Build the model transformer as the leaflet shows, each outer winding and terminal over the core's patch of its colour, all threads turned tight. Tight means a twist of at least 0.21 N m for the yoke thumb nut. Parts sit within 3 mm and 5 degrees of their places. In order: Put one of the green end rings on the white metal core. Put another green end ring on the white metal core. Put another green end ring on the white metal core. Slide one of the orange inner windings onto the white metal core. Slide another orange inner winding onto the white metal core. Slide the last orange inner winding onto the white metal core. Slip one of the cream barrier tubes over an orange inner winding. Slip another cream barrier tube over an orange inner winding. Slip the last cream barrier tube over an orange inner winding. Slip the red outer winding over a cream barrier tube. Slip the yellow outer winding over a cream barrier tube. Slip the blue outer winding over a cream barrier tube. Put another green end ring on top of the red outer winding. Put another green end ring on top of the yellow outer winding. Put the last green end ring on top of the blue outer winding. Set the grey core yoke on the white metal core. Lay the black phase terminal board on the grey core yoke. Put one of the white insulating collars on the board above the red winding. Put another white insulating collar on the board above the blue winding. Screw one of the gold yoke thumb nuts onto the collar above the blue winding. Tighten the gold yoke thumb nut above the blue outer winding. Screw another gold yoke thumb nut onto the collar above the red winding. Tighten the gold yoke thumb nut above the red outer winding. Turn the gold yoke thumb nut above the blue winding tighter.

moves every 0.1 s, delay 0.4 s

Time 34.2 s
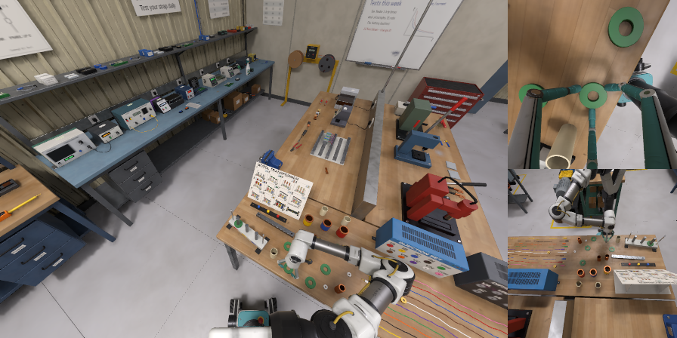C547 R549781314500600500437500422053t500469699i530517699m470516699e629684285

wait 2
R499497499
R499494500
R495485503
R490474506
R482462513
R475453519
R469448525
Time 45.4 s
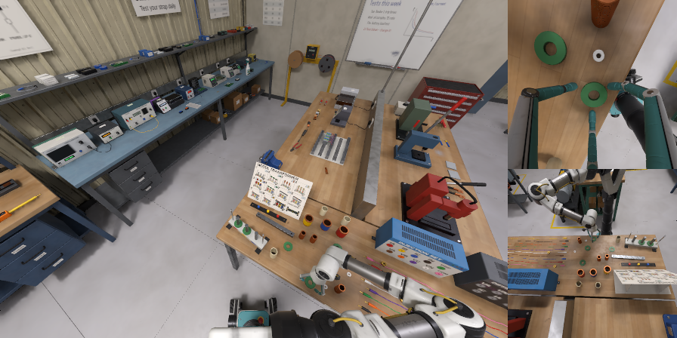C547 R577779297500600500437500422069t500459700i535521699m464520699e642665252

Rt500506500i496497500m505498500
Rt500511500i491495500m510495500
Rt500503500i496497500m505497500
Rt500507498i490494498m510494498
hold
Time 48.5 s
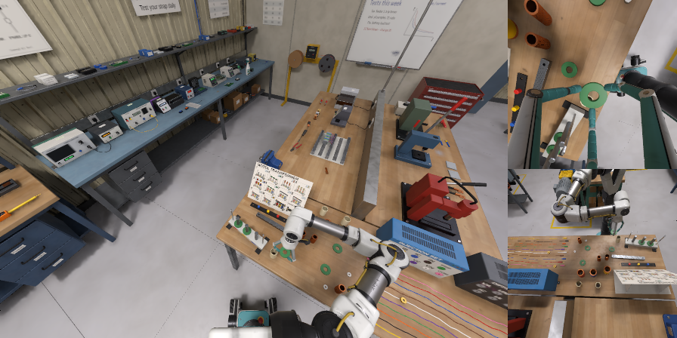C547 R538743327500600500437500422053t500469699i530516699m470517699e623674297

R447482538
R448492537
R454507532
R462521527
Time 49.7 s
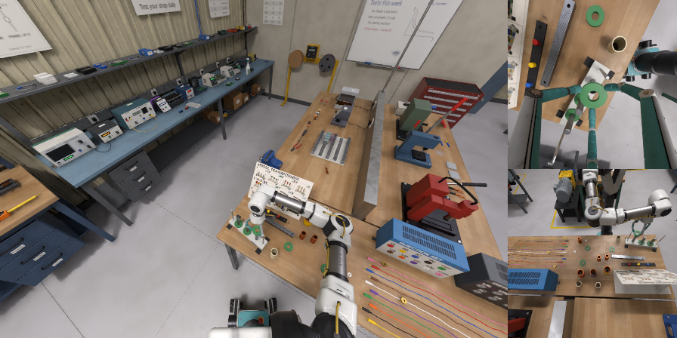C547 R503742354500600500437500422053t500469699i530516699m470517699e587676327

hold
hold
R499501499
R499503499t500503500m511497498
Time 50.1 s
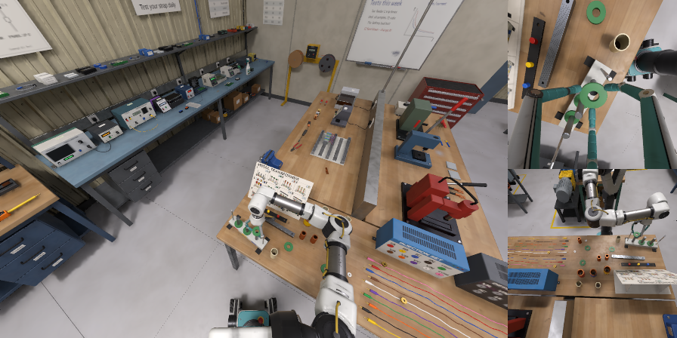C547 R503745354500600500437500422053t500469699i530516699m470517699e587677327

R498507498
R498511498
R498516498
R498521499
R499527499
R499533499
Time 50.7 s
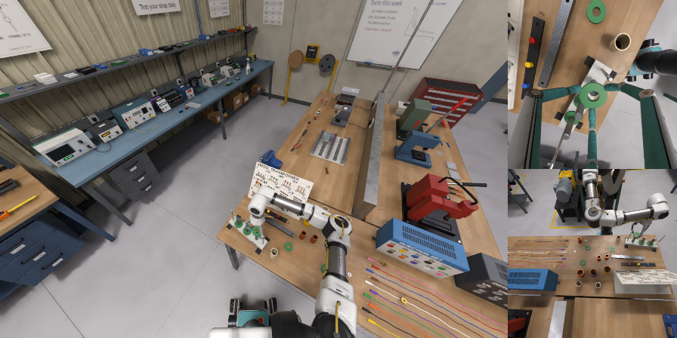C547 R503746354500600500437500422053t500469699i530516699m471517699e587678327

R499538499
R499541499
R499538499
R499532499
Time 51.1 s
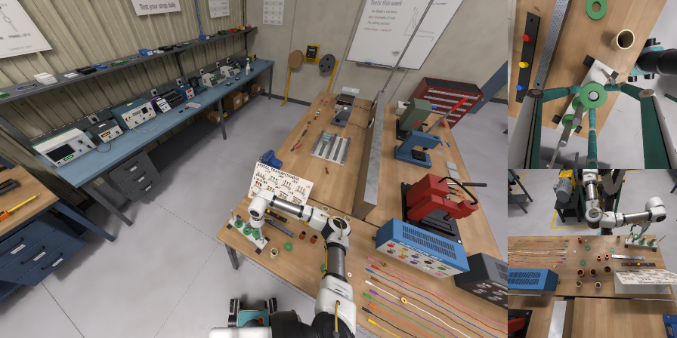C547 R503752354500600500437500422053t500469699i530516699m471517699e587681326

R499523499i489497498
R499515499
Rm510497498
hold
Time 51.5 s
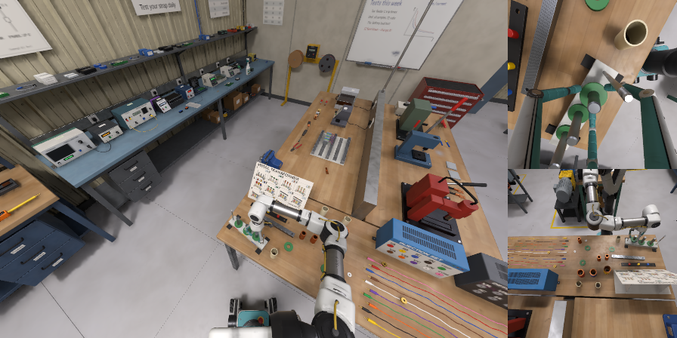C547 R503765354500600500437500422053t500469699i530516699m471517699e586687325

hold
hold
Rt500502500i492498499m508497499
Rt500501500i497499500m503499500
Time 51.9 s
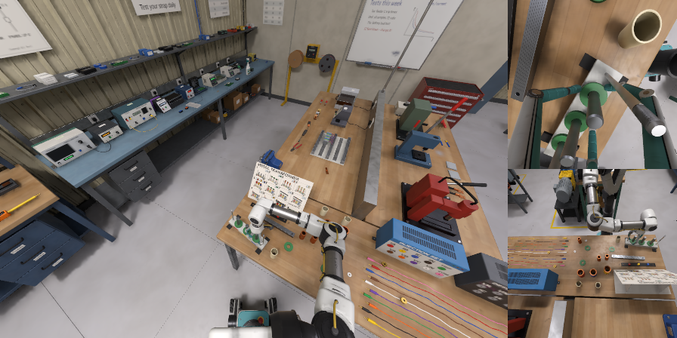C547 R503771354500600500437500422053t500469699i530516699m471517699e586690324

Rt500499500i501500500m499500500
Rt500499500i501501500m499501500
Rt500498500i501501500m498501500
Rt500497500i502501500m498502500
Rt500496500i503502500m497502500
Ri503502500m497502500
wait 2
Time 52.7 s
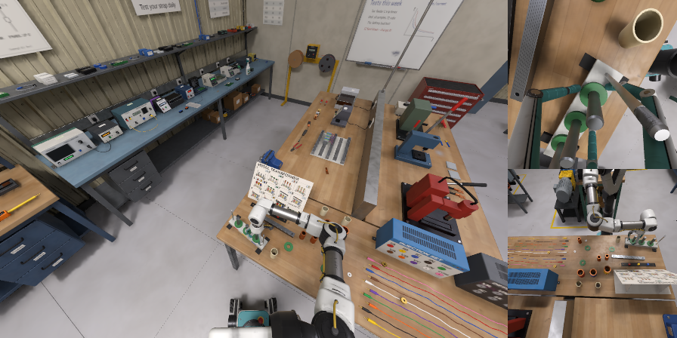C547 R503771354500600500437500422057t500467699i532517699m469518700e586690324

R499498499t500497500i502502500m498501500
R499494499t500496500i503502500m497502500
R499486499t500496500i502502500m498501500
R499472499i500501500
R500458499t500503500i497499500m502498500
R501445499t500509500i493496500m507496500
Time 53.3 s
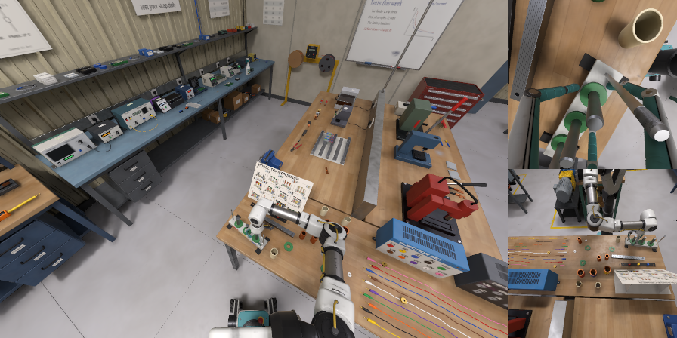C547 R503771354500600500437500422065t500463699i535519699m466520699e586690324

R502436499t500501500i498499500m502499500e507468506
R503430499t500505499i493496499m508496499
R505428499t500502500i498499500m502499500
R511434499t500504500i496498500m504498500
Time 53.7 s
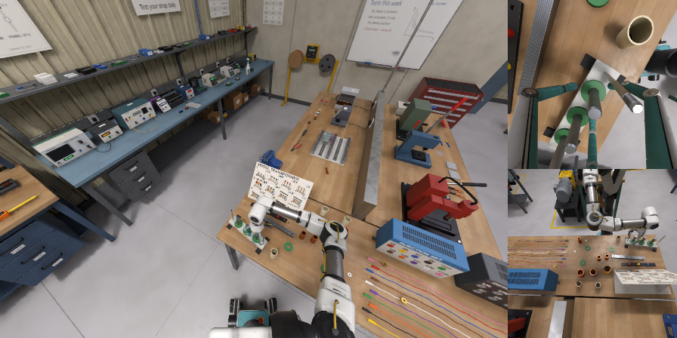C547 R503763354500600500437500422067t500461699i535520699m465520699e587685325

R519444500t500500501i499499500
R533463501t500504499i493496499m507496499
R545482502t500502500i499499500m501499500
R555501502t500503500i498499500m503498500
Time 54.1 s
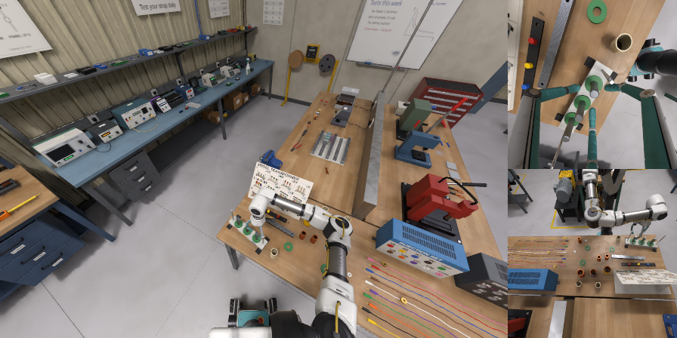C547 R504744355500600500437500422054t500467699i529517699m471517699e588677326

R562513503t500500501i502501501m498501501
R565521503
R566525503
R566527503
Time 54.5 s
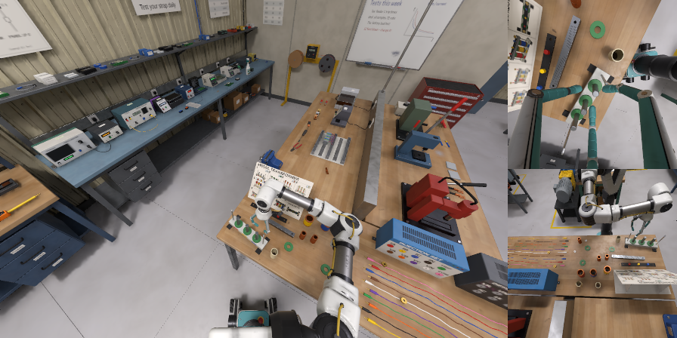C547 R513731355500600500437500422045t500470699i525514699m476514699e595670324

R566527503
R566527504
R566527504
R566527503
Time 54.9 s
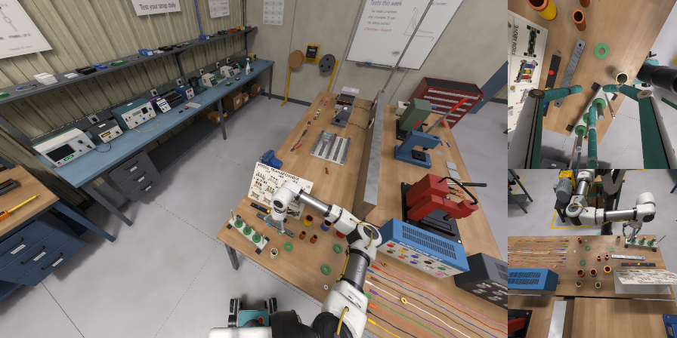C547 R535737357500600500437500422048t500470700i527515700m474515700e613672310

R564527503
R557526502e521498469
R548525502
R533520501
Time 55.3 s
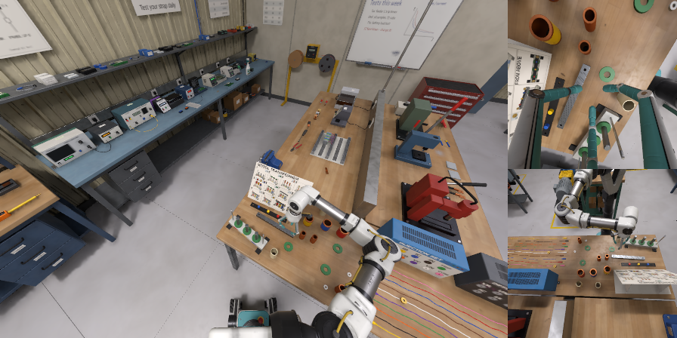C547 R553745358500600500437500422048t500470700i527515700m474515700e621673301

R520515500
R509509500
hold
hold
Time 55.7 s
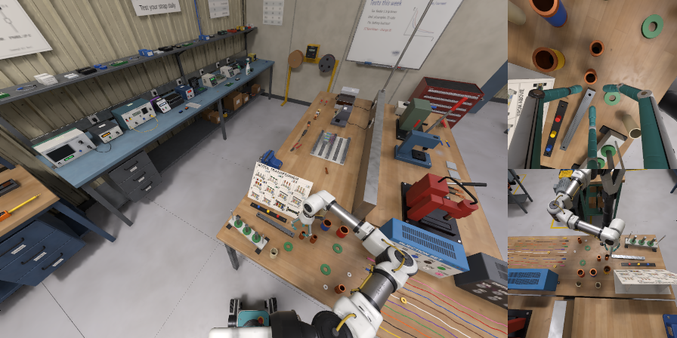C547 R572754359500600500437500422048t500470700i527515700m474515700e628673291

R499499499
hold
hold
hold
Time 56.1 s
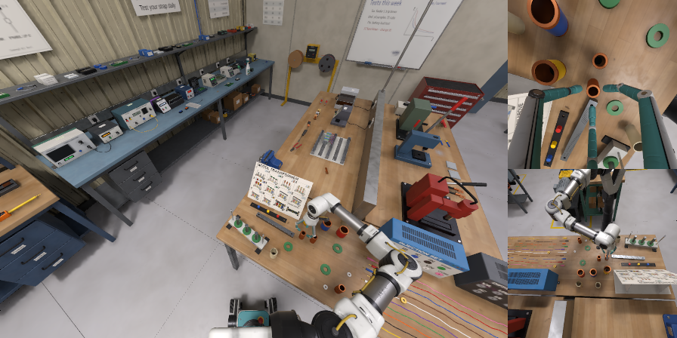C547 R577758360500600500437500422048t500470700i527515700m474515700e629674288

R499502499
R499507499
R499515499
R499522499
R499526499
R499526499
R499520499
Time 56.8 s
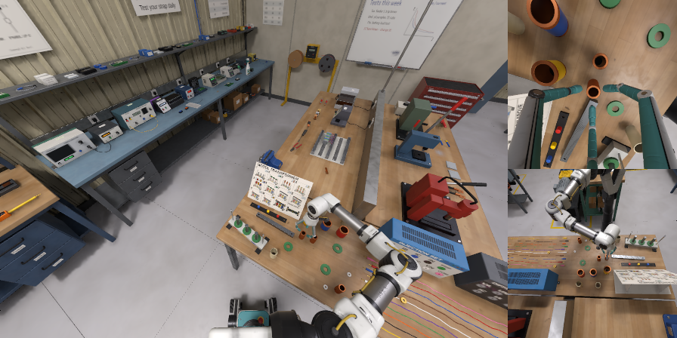C547 R577759360500600500437500422048t500470700i527515700m474515700e629674289

R499514499
R499507499
hold
hold
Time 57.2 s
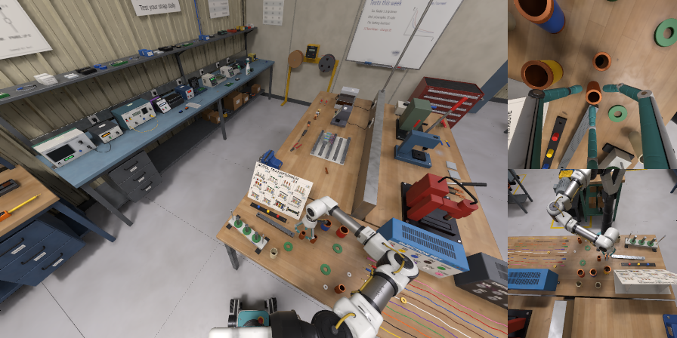C547 R577766360500600500437500422048t500470700i527515700m474515700e628677289

Rt500503500i497498500m503498500
Rt500509500i493496500m508496500
Rt500512500i490494500m511494500
Rt500503499i496498499m504498499
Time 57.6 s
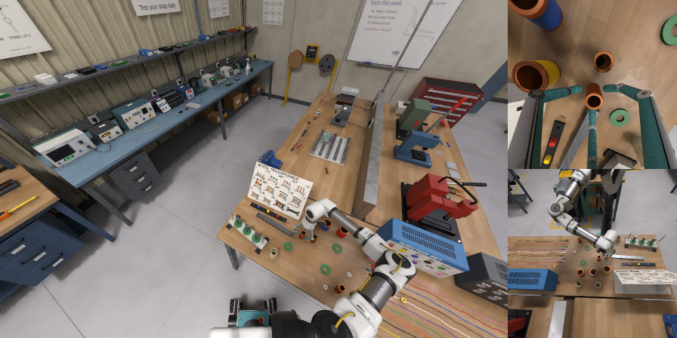C547 R577770360500600500437500422048t500470700i527515700m474515700e628678289

Rt500504498i493496497m508495497
Rt500507497i487493495m513493495
Rt500509497i486493495m514492495
hold
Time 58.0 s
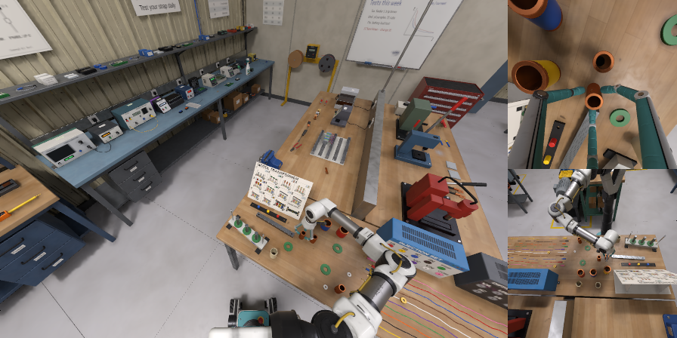C547 R577770360500600500437500422033t500479700i521512700m480512700e628678289

Rt500505499i489496497m510495497
hold
Rm511495497
hold
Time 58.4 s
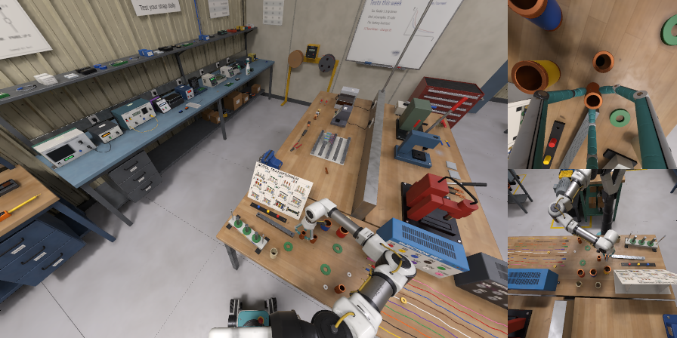C547 R577770360500600500437500422029t500480698i520510699m481510699e628678289

hold
hold
hold
R499498499
hold
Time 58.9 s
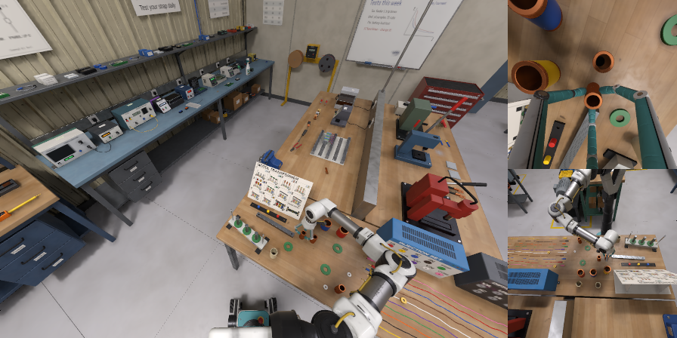C547 R577770360500600500437500422029t500480698i520510699m481510699e627678289

hold
R499495498
R498492499
R493484500
R486476501
R473468504t500506498i489495497m512495496
R461461505
R451459508t500507497i487494496m514494495
R444460509t500508497i485493495m515493494e477493534
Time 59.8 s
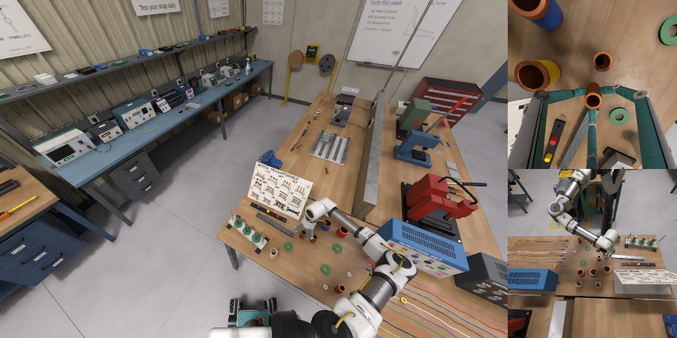C547 R576767360500600500437500422029t500480698i520510699m481510699e627677289

R438465509t500509498i483493495m516492495
R435470510
R432475510
R431479511m516492494
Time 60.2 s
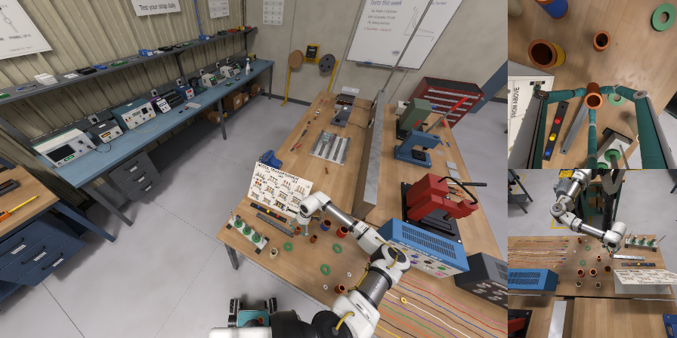C547 R563756363500600500437500422029t500481697i520510699m482510699e622676297

R429482511
R429483511
R429483511
R429484511
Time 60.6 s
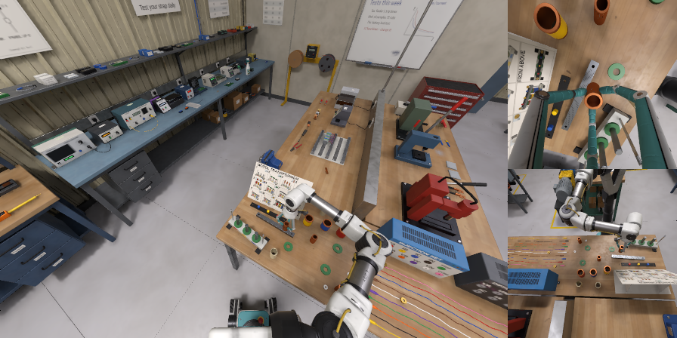C547 R542748366500600500437500422029t500481698i519511699m481511699e611675310

R429483511
R429484511
R429484510
R429484511
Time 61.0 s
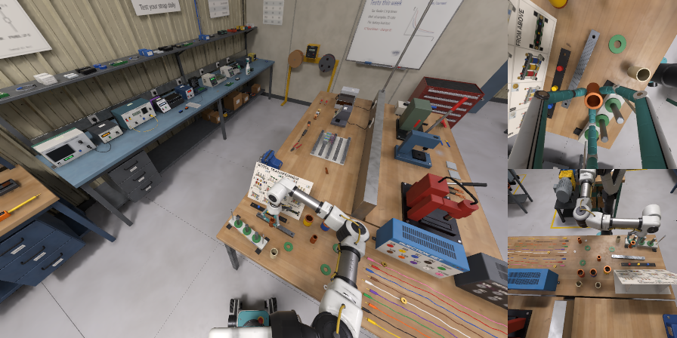C547 R521743370500600500437500422029t500481698i520511699m481510699e595675323

R429484511
R431485510
R437487509
R446491507
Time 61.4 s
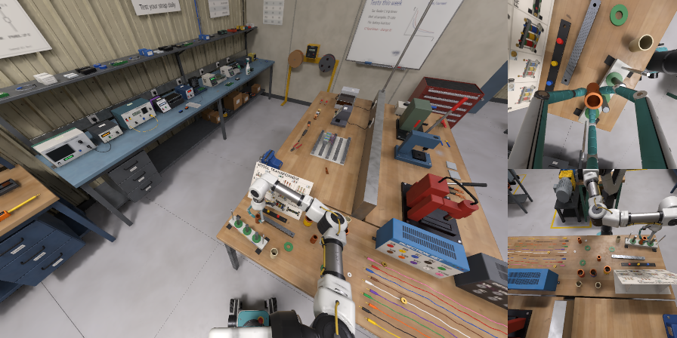C547 R502739373500600500437500422029t500481698i520511699m481510699e581674330

R461495505
R475498503
R487499501
hold
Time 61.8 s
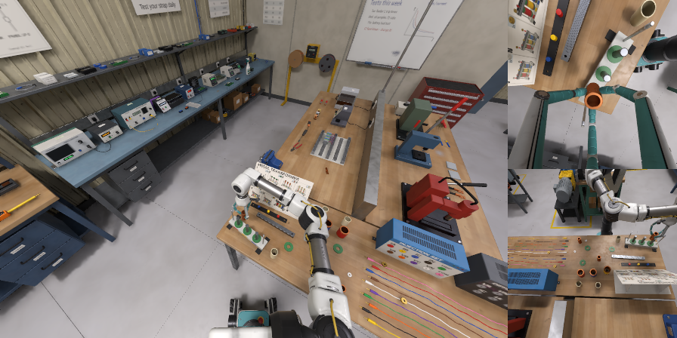C547 R482735377501600500437500422029t500481698i520511699m481510699e562671335

hold
hold
hold
hold
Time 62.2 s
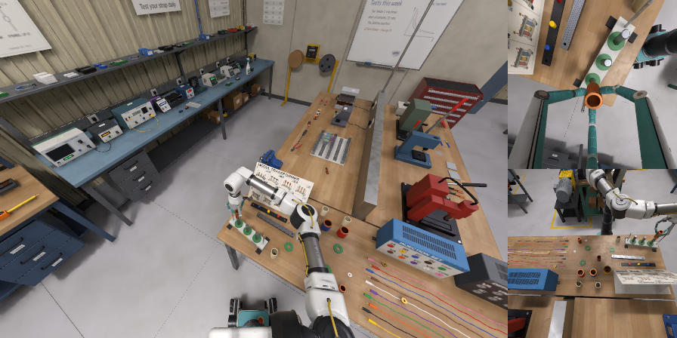C547 R474735378500600500437500422029t500481698i520511699m481510699e552670336

R499500499
R498503499i483494494
R498507499
R498511499
R498515499
R498519499
R499524498
